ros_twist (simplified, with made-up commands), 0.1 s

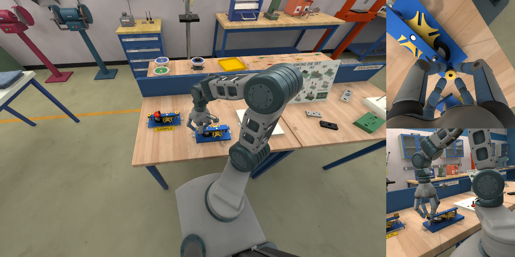R 441 -1 82, 0 1 -100, 11 99 1, 34, tips 0 -27 158, 27 0 158, 0 27 158, -27 0 157. Base. Camera 11 144 684, 58 -15 -80, -25 -97 0

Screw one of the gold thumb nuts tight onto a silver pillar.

twist: {linear: {x: -0.004, y: 0.002, z: -0.002}, angular: {x: 0.01, y: 0.00, z: 2.05}}
gripper: {position: 0.034}
thumb: {thumb_x: 0.000, thumb_y: 0.000, thumb_z: 0.000}
index: {index_x: 0.000, index_y: 0.000, index_z: 0.000}
middle: {middle_x: 0.000, middle_y: 0.000, middle_z: 0.000}
ring: {ring_x: 0.000, ring_y: 0.000, ring_z: 0.000}
cmd_vel: {linear: {x: 0.000, y: 0.000}, angular: {z: 0.00}}
